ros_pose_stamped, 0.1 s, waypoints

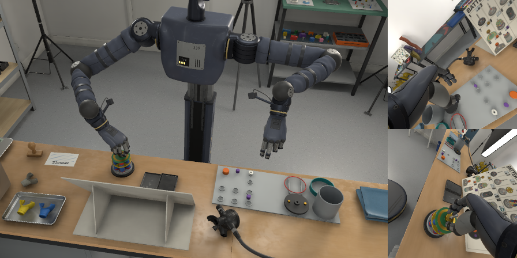R 488 -189 105, -1 -1 -100, 18 98 -1, 19, tips 14 29 125, 24 63 126, 7 62 126, -10 40 66, -21 39 60. L 440 379 234, 0 0 -100, -100 0 0, 31, tips 15 -24 125, 24 -70 126, 6 -70 125, -10 -40 66, -21 -39 59. Base. Camera 1375 335 1112, -73 -18 -66, -26 96 3
right_pose: {position: {x: 0.4880, y: -0.1894, z: 0.1051}, orientation: {x: -0.088, y: -0.996, z: 0.004, w: 0.004}}
right_gripper: {position: 0.0186}
right_thumb: {thumb_x: 0.0145, thumb_y: 0.0289, thumb_z: 0.1247}
right_index: {index_x: 0.0239, index_y: 0.0626, index_z: 0.1257}
right_middle: {middle_x: 0.0067, middle_y: 0.0623, middle_z: 0.1258}
right_ring: {ring_x: -0.0096, ring_y: 0.0398, ring_z: 0.0661}
right_little: {little_x: -0.0213, little_y: 0.0390, little_z: 0.0597}
left_pose: {position: {x: 0.4401, y: 0.3791, z: 0.2338}, orientation: {x: -0.706, y: 0.709, z: 0.000, w: 0.001}}
left_gripper: {position: 0.0308}
left_thumb: {thumb_x: 0.0154, thumb_y: -0.0241, thumb_z: 0.1247}
left_index: {index_x: 0.0240, index_y: -0.0698, index_z: 0.1257}
left_middle: {middle_x: 0.0063, middle_y: -0.0700, middle_z: 0.1252}
left_ring: {ring_x: -0.0102, ring_y: -0.0400, ring_z: 0.0661}
left_little: {little_x: -0.0211, little_y: -0.0387, little_z: 0.0593}
base: {forward: 0.0000, left: 0.0000, turn_left: 0.000}

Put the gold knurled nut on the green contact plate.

right_pose: {position: {x: 0.4879, y: -0.1887, z: 0.1048}, orientation: {x: -0.293, y: -0.956, z: 0.001, w: -0.001}}
right_gripper: {position: 0.0026}
right_thumb: {thumb_x: 0.0165, thumb_y: 0.0459, thumb_z: 0.1197}
right_index: {index_x: 0.0229, index_y: 0.0536, index_z: 0.1227}
right_middle: {middle_x: 0.0057, middle_y: 0.0543, middle_z: 0.1218}
right_ring: {ring_x: -0.0097, ring_y: 0.0398, ring_z: 0.0632}
right_little: {little_x: -0.0213, little_y: 0.0390, little_z: 0.0568}
left_pose: {position: {x: 0.4400, y: 0.3799, z: 0.2337}, orientation: {x: -0.706, y: 0.709, z: 0.000, w: 0.001}}
left_gripper: {position: 0.0304}
left_middle: {middle_x: 0.0062, middle_y: -0.0700, middle_z: 0.1252}
left_ring: {ring_x: -0.0098, ring_y: -0.0407, ring_z: 0.0665}
left_little: {little_x: -0.0208, little_y: -0.0387, little_z: 0.0593}
